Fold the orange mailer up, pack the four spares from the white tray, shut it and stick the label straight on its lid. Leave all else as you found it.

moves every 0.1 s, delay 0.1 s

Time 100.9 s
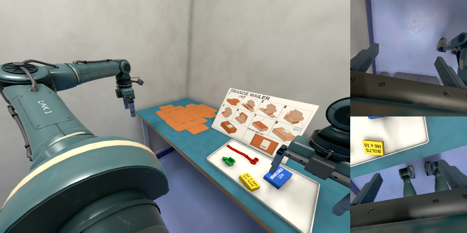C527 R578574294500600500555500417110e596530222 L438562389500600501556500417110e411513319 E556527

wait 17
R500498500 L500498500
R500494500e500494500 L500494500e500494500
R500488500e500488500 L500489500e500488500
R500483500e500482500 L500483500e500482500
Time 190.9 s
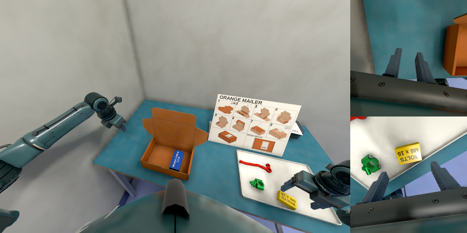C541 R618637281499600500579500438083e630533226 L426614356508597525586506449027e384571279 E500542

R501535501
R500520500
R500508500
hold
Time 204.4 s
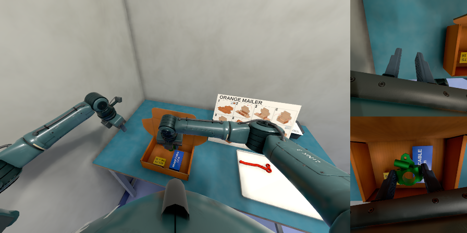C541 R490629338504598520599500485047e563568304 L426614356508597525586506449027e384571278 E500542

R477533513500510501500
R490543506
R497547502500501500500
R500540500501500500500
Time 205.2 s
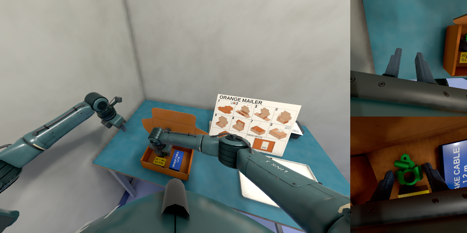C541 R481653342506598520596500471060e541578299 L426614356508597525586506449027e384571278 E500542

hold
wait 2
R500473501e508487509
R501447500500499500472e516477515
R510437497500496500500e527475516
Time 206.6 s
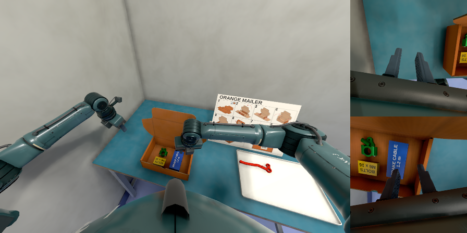C541 R513627327497598521599500514034e587565298 L426614356508597525586506449027e384571278 E500542

R564498483500475500500e559477458
R564499491500476499500
R565499499499476499500
R564500508499476499500
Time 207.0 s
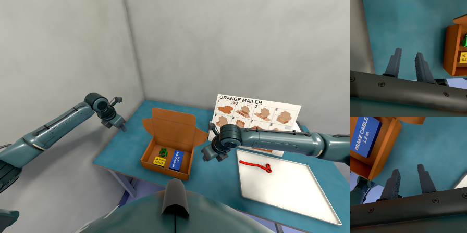C541 R539626320490598519588500547034e612556280 L426614356508597525586506449027e384571278 E500542

R564500515500476500500
R563501518500476500500
R563502516500476500500
R563503511500476500500
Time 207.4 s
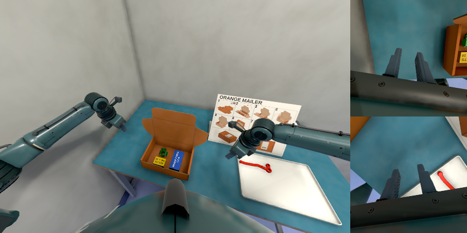C541 R566626324484598514568501573034e623549264 L426614356508597525586506449027e384571278 E500542

R564504505500476499500
R565506498500476499500
R565507493500476500500
R564508489501476500500
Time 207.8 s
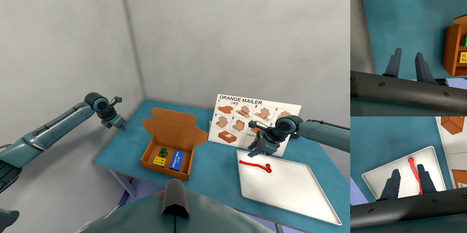C541 R593627326481598508540501592034e627547256 L426614356508597525586506449027e384571278 E500542

R559508487501478500500
R538505491500486500500e501497498
hold
hold
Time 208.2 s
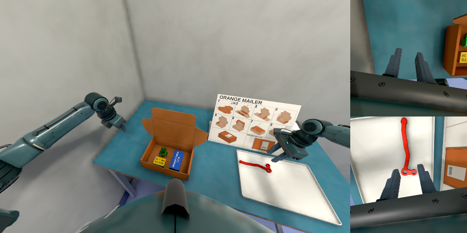C541 R616630321478598503513500599034e628546252 L426614356508597525586506449027e384571278 E500542

hold
R500500500
hold
R493512501
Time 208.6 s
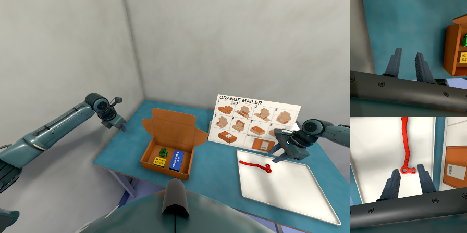C541 R616631322479598502512500599034e628546252 L426615356508597525586506449027e384571278 E500542

R481532504
R475549504
R479553503
R486544501
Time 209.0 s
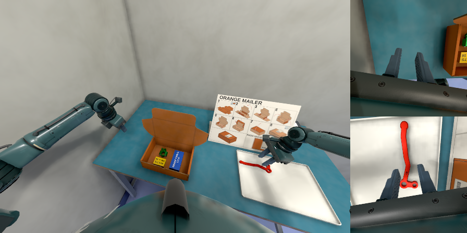C541 R609645323479598502512501599034e626550257 L426615356508597525586506449027e384571278 E500542

R492527501
R496513501501500500466
hold
R499506499
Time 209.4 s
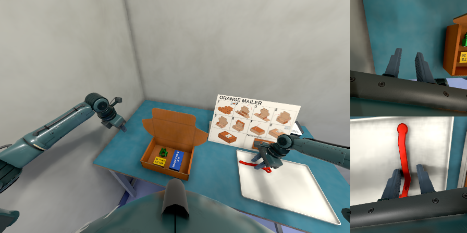C541 R607654324479598503512499599027e623556262 L426615356508596525586506449027e384571279 E500542

hold
hold
hold
R499502499
R499496499e502494500
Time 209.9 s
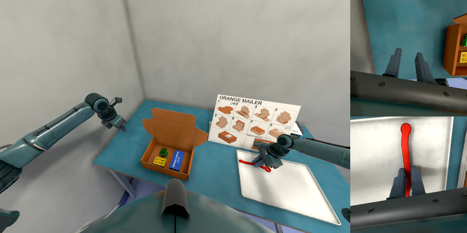C541 R607654324479598503512499599011e623556262 L426615356508597525586506449027e384571279 E500542

R499484499
R501469500
R501470499
R500484500
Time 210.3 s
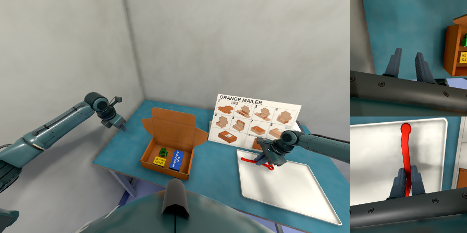C541 R606645323479598503512499599011e625552260 L426614356508597525586506449027e384571279 E500542

hold
hold
R500500500
R495488500
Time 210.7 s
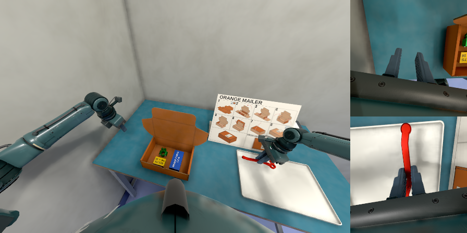C541 R606643323479598503512500599011e625551258 L426614356508597525586506449027e384571278 E500542

R485466501
R470455505500500499500
R455464509499501499500
R444479509499502500500
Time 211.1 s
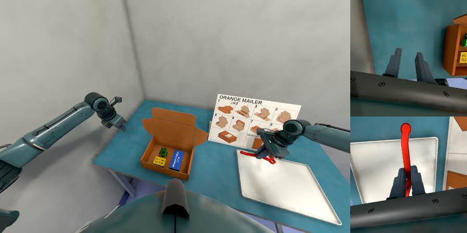C541 R597630325480598503512499599011e627547257 L426614356508597525586506449027e384571279 E500542

R439488505e492500521
R439493496500502500500
R440496487
R439499481500502500500
